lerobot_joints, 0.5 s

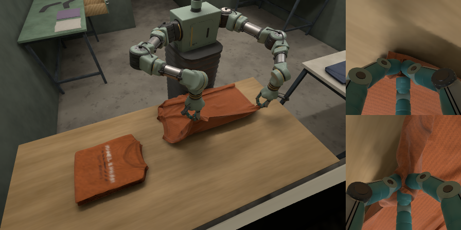R joints 106 47 -108 91 -112 97 17, 549 -309 196, 7 0 -100, -99 9 -7, 2, tips 0 -8 147, 9 5 146, -7 5 147. L joints 86 24 -95 68 -121 98 -21, 603 164 89, 0 0 -100, 82 -58 0, 2, tips 0 5 147, 8 -6 147, -10 -6 145. Torso joints 370. Base. Camera 970 -626 893, -55 26 -79, 45 89 -2
{"right_j1.pos": 105.6, "right_j2.pos": 47.5, "right_j3.pos": -107.9, "right_j4.pos": 90.5, "right_j5.pos": -111.7, "right_j6.pos": 96.8, "right_j7.pos": 17.1, "right_grip.pos": 2, "right_thumb_x.pos": 0.0, "right_thumb_y.pos": -8.4, "right_thumb_z.pos": 147.4, "right_index_x.pos": 9.1, "right_index_y.pos": 5.2, "right_index_z.pos": 146.1, "right_middle_x.pos": -6.9, "right_middle_y.pos": 5.1, "right_middle_z.pos": 146.9, "left_j1.pos": 85.8, "left_j2.pos": 24.0, "left_j3.pos": -95.4, "left_j4.pos": 68.4, "left_j5.pos": -120.8, "left_j6.pos": 98.3, "left_j7.pos": -20.7, "left_grip.pos": 1, "left_thumb_x.pos": 0.0, "left_thumb_y.pos": 5.2, "left_thumb_z.pos": 147.0, "left_index_x.pos": 8.1, "left_index_y.pos": -6.4, "left_index_z.pos": 147.5, "left_middle_x.pos": -9.8, "left_middle_y.pos": -5.9, "left_middle_z.pos": 145.1, "t1.pos": 369.6, "forward.pos": 0.0, "left.pos": 0.0, "turn_left.pos": 0.0}

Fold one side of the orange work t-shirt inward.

{"right_j1.pos": 104.4, "right_j2.pos": 52.1, "right_j3.pos": -107.8, "right_j4.pos": 101.2, "right_j5.pos": -114.3, "right_j6.pos": 95.2, "right_j7.pos": 24.4, "right_grip.pos": 28, "right_thumb_x.pos": 0.0, "right_thumb_y.pos": 22.1, "right_thumb_z.pos": 125.6, "right_index_x.pos": -24.8, "right_index_y.pos": -14.3, "right_index_z.pos": 115.6, "right_middle_x.pos": 28.3, "right_middle_y.pos": -16.4, "right_middle_z.pos": 112.7, "left_j1.pos": 85.7, "left_j2.pos": 25.0, "left_j3.pos": -96.0, "left_j4.pos": 71.5, "left_j5.pos": -120.8, "left_j6.pos": 99.4, "left_j7.pos": -19.2, "left_grip.pos": 27, "left_thumb_x.pos": 0.0, "left_thumb_y.pos": -24.6, "left_thumb_z.pos": 124.7, "left_index_x.pos": -27.6, "left_index_y.pos": 16.3, "left_index_z.pos": 113.2, "left_middle_x.pos": 22.1, "left_middle_y.pos": 12.4, "left_middle_z.pos": 117.1, "t1.pos": 369.6, "forward.pos": 0.0, "left.pos": 0.1, "turn_left.pos": 0.0}
